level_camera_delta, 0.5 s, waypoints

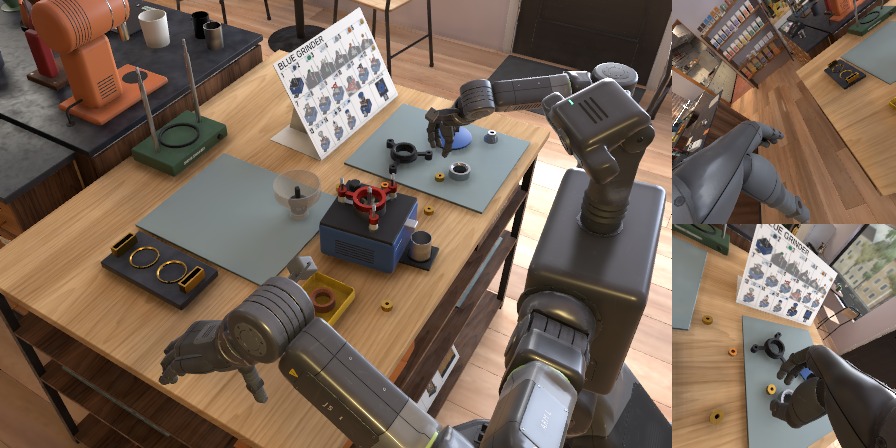R 240 979 1336, 0 100 0, -37 0 93, 29, tips 15 25 124, 23 69 125, 6 69 125, -10 41 66, -22 39 59. L -168 733 497, 0 100 0, 90 0 -44, 96, tips 15 12 123, 21 -106 124, 4 -106 125, -13 -107 122, -28 -104 102. Base. Camera 1142, -2 68 73, 100 2 0

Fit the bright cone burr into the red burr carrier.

R617551650500537500501t500500500m500500500r500500499l500500500 L500500500500500500500 B500500500
